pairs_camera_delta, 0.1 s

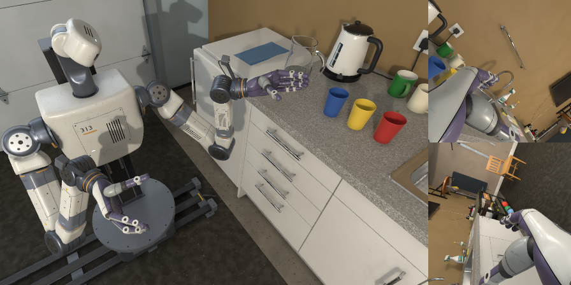R -170 141 630, 99 -11 -10, 6 89 -45, 96, tips 15 -12 123, 21 106 124, 4 106 125, -13 107 122, -28 104 102. L 220 -157 745, 61 44 -66, -76 57 -33, 96, tips 15 12 123, 21 -106 124, 4 -106 125, -13 -107 122, -28 -104 102. Base. Camera 830, 1 -69 -72

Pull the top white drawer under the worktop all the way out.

R: position x=+0 y=+0 z=+0 | L: position x=+0 y=+0 z=+0 | base forward=+0 left=-1 turn_left=+2.3
